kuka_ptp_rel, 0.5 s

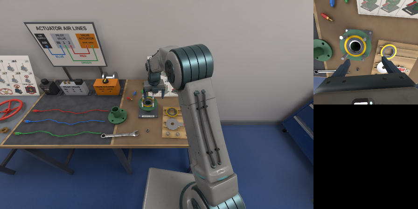R joints -29 38 -3 89 3 54 7, 564 260 159, 0 1 -100, 31 -95 -1, 96. Torso joints 533. Base. Camera 1 162 740, 65 10 -75, 14 -99 0

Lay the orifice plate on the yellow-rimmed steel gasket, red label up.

PTP_REL {A1 13.35, A2 -6.61, A3 7.61, A4 16.53, A5 -6.11, A6 -9.72, A7 -38.03}
GRIP(60.8)
